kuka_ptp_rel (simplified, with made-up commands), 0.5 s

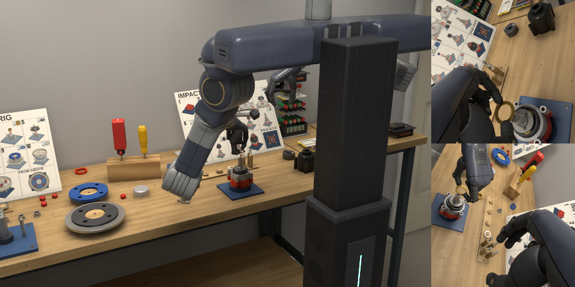R joints 56 76 -72 88 100 -80 -43, 494 -204 274, -1 -1 -100, 31 95 -1, 44, tips 15 17 125, 24 77 125, 6 76 125, -10 40 66, -21 39 60. L joints 28 29 -64 104 31 -78 -3, 435 -5 139, 0 0 -100, -65 76 0, 15, tips 17 -25 107, 17 -67 108, 6 -44 64, -10 -42 58, -22 -41 53. Torso joints 670. Base. Camera -897 683 743, 85 -38 -36, -42 -91 -2

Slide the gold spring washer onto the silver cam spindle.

R: GRIP(44.2)
L: PTP_REL {A1 3.15, A2 -4.08, A3 -0.11, A4 -3.38, A5 2.27, A6 4.34, A7 -4.97}
L: GRIP(0.2)
